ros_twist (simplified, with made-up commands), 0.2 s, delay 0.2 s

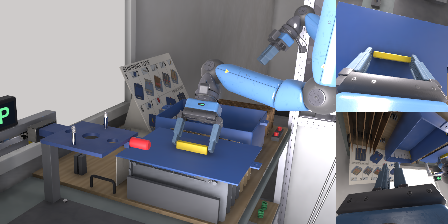R 542 -129 309, 32 58 -75, -88 48 0, 16. L 348 395 151, -26 54 -80, 90 44 0, 94. Base. Camera -372 1084 549, 74 -61 -30, -63 -78 3

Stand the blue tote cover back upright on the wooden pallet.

right_twist: {linear: {x: 0.000, y: 0.000, z: 0.000}, angular: {x: 0.00, y: 0.00, z: 0.00}}
right_gripper: {position: 0.016}
left_twist: {linear: {x: -0.002, y: 0.001, z: 0.002}, angular: {x: 0.00, y: 0.00, z: -0.02}}
left_gripper: {position: 0.054}
cmd_vel: {linear: {x: 0.000, y: 0.000}, angular: {z: 0.00}}
